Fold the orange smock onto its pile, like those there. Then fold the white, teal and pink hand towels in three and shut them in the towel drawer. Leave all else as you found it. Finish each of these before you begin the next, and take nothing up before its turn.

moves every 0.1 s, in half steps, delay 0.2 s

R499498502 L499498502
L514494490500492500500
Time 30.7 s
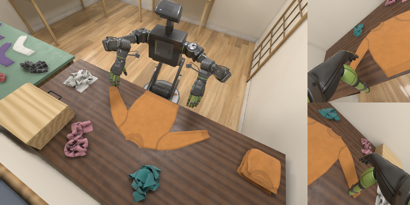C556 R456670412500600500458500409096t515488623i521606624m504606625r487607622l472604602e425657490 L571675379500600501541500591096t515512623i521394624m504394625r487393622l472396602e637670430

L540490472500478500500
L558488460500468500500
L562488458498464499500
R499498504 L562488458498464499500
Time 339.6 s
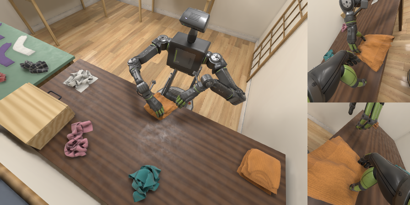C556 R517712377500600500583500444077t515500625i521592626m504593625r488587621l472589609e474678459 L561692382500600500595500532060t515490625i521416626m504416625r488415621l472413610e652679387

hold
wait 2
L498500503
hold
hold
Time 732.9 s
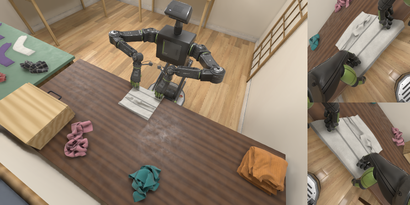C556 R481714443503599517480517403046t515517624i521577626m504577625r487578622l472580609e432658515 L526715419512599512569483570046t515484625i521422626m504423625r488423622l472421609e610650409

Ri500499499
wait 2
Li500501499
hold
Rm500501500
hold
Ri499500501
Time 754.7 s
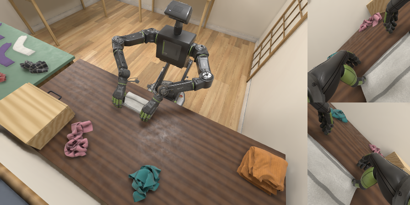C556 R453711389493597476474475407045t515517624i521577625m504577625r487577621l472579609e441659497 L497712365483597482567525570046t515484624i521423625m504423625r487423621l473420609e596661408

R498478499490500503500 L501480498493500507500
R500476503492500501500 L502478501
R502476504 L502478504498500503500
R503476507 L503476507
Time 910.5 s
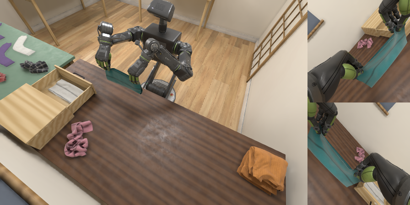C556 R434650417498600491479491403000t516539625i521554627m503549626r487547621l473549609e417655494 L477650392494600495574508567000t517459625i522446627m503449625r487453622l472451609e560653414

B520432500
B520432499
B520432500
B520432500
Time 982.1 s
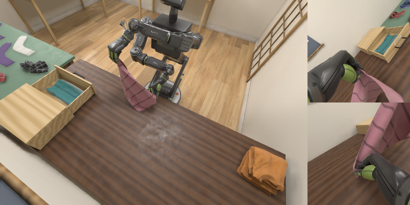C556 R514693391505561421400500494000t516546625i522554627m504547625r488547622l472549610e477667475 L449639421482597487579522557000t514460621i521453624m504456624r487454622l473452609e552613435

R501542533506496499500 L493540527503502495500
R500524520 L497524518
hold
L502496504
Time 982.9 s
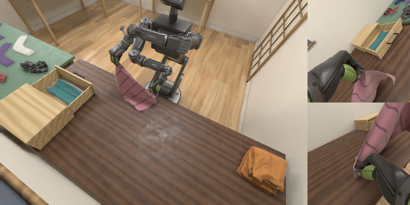C556 R515702398507564424400501491000t516546625i522554627m504547625r488547622l472549610e474672478 L448648427485598489580518557000t514460621i521453624m504455625r487454622l473452609e550616435

hold
hold
hold
hold
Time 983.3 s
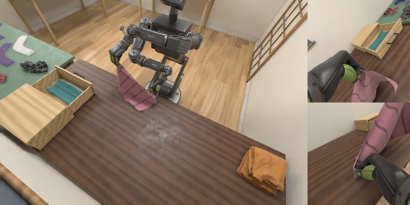C556 R515702398507564424400501491000t516546625i522554627m504547625r488547622l472549610e474672478 L448648427485598489580518557000t514460621i521453624m504455625r487454622l473452609e550616435

hold
hold
hold
hold
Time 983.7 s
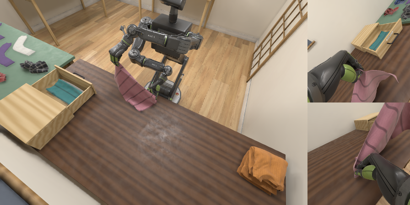C556 R515702398507564424400501491000t516546625i522554627m504547625r488547622l472549610e474672478 L448648427485598489580518557000t514460621i521453624m504455625r487454622l473452609e550616435

hold
hold
hold
hold
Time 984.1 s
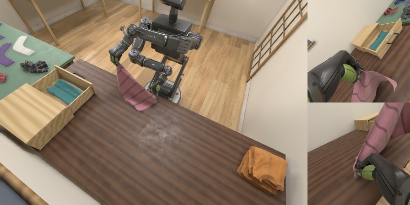C556 R515702398507564424400501491000t516546625i522554627m504547625r488547622l472549610e474672478 L448648427485598489580518557000t514460621i521453624m504455625r487454622l473452609e550616435

hold
hold
hold
hold
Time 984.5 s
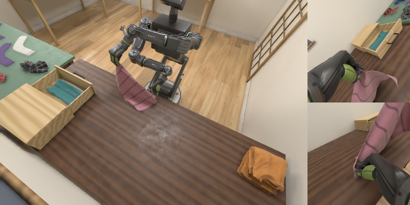C556 R515702398507564424400501491000t516546625i522554627m504547625r488547622l472549610e474672478 L448648427485598489580518557000t514460621i521453624m504455625r487454622l473452609e550616435

hold
hold
hold
hold
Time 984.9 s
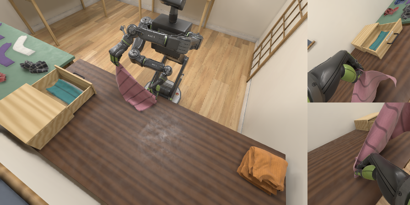C556 R515702398507564424400501491000t516546625i522554627m504547625r488547622l472549610e474672478 L448648427485598489580518557000t514460621i521453624m504455625r487454622l473452609e550616435

hold
hold
hold
hold
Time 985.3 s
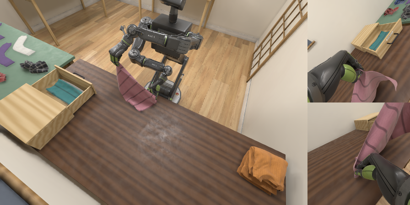C556 R515702398507564424400501491000t516546625i522554627m504547625r488547622l472549610e474672478 L448648427485598489580518557000t514460621i521453624m504455625r487454622l473452609e550616435

hold
hold
hold
hold
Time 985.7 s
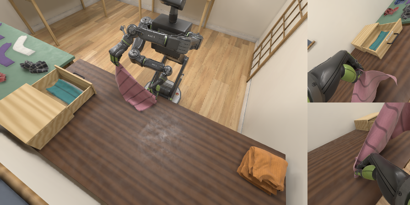C556 R515702398507564424400501491000t516546625i522554627m504547625r488547622l472549610e474672478 L448648427485598489580518557000t514460621i521453624m504455625r487454622l473452609e550616435

hold
hold
hold
hold
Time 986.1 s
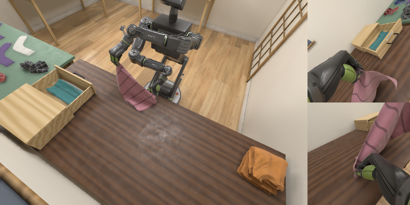C556 R515702398507564424400501491000t516546625i522554627m504547625r488547622l472549610e474672478 L448648427485598489580518557000t514460621i521453624m504455625r487454622l473452609e550616435

hold
hold
hold
hold
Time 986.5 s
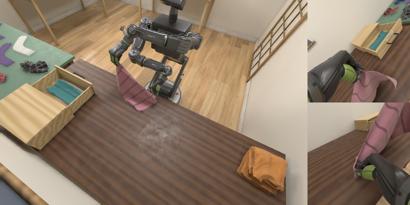C556 R515702398507564424400501491000t516546625i522554627m504547625r488547622l472549610e474672478 L448648427485598489580518557000t514460621i521453624m504455625r487454622l473452609e550616435

hold
hold
hold
R494508508e497520508
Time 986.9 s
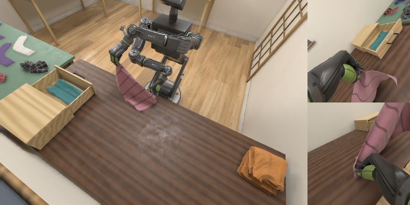C556 R515702398507564424400501491000t516546625i522554627m504547625r488547622l472549610e474672478 L448648427485598489580518557000t514460621i521453624m504455625r487454622l473452609e550616435

R487518515e487536518
R482524519
R482522519499500502500
R484522518
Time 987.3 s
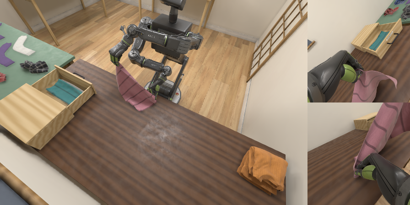C556 R513705400507565424400501491000t516546625i522554627m504547625r488547622l472549610e472677480 L448648427485598489580518557000t514460621i521453624m504455625r487454622l473452609e550616435

R486520517e486522517
R492512511e491518513
Re497508505
hold
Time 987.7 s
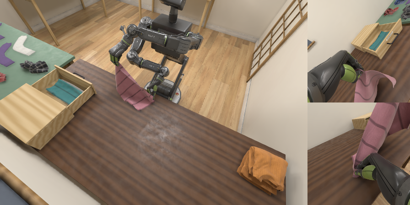C556 R509710403507564424400500491000t516546625i522554627m504547625r488547622l472549610e469681483 L448648427485598489580518557000t514460621i521453624m504455625r487454622l473452609e550616435

hold
hold
hold
R501498498
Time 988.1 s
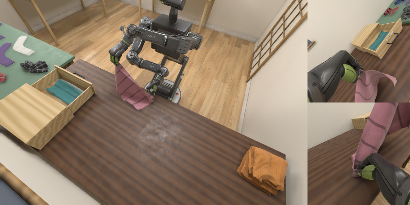C556 R509710403507564424400500491000t516546625i522554627m504547625r488547622l472549610e469682483 L448648427485598489580518557000t514460621i521453624m504455625r487454622l473452609e550616435

hold
hold
hold
hold
